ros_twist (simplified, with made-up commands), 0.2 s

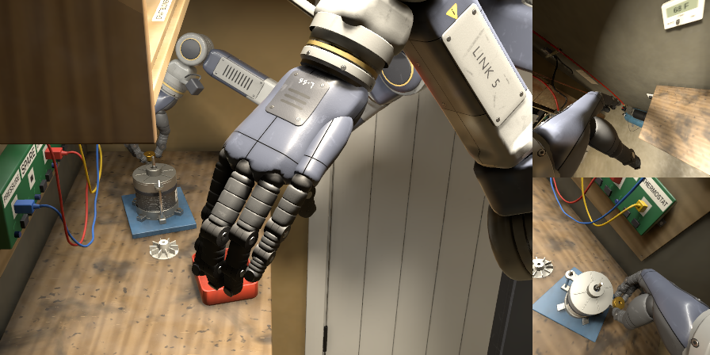R 430 -612 978, -1 1 -100, 99 -15 -1, 16, tips 15 32 124, 24 63 125, 6 63 125, -10 40 63, -21 39 57. L 625 278 1353, 4 -8 -100, -93 -36 -1, 96, tips 15 12 123, 21 -106 124, 4 -106 125, -13 -107 122, -28 -104 102. Base. Camera 850 722 1678, -40 -78 -48, -89 46 0

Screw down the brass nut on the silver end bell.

right_twist: {linear: {x: 0.001, y: 0.001, z: -0.002}, angular: {x: 0.00, y: 0.01, z: -2.03}}
right_gripper: {position: 0.001}
right_thumb: {thumb_x: 0.000, thumb_y: 0.000, thumb_z: 0.000}
right_index: {index_x: 0.000, index_y: 0.000, index_z: 0.000}
right_middle: {middle_x: 0.000, middle_y: 0.000, middle_z: 0.000}
right_ring: {ring_x: 0.000, ring_y: 0.000, ring_z: -0.009}
right_little: {little_x: 0.001, little_y: 0.003, little_z: -0.007}
left_twist: {linear: {x: 0.002, y: 0.002, z: -0.001}, angular: {x: 0.00, y: 0.00, z: 0.00}}
left_gripper: {position: 0.096}
left_thumb: {thumb_x: 0.000, thumb_y: 0.000, thumb_z: 0.000}
left_index: {index_x: 0.000, index_y: 0.000, index_z: 0.000}
left_middle: {middle_x: 0.000, middle_y: 0.000, middle_z: 0.000}
left_ring: {ring_x: 0.000, ring_y: 0.000, ring_z: 0.000}
left_little: {little_x: 0.000, little_y: 0.000, little_z: 0.000}
cmd_vel: {linear: {x: 0.000, y: 0.000}, angular: {z: 0.00}}
